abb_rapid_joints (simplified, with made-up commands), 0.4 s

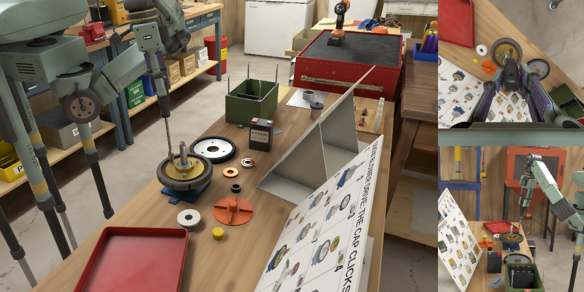R joints -44 113 45 110 57 115 73, 552 -109 291, 15 -3 -99, -40 91 -9, 31. Torso joints 609. Base. Camera 856 -794 570, -20 83 -53, 98 22 -2
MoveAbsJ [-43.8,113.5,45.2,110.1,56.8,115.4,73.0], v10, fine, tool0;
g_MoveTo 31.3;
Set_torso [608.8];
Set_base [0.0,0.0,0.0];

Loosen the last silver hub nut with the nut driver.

MoveAbsJ [-47.5,111.5,43.6,111.2,55.5,111.1,129.1], v40, fine, tool0;
g_MoveTo 22.0;
Set_base [0.0,0.1,0.0];
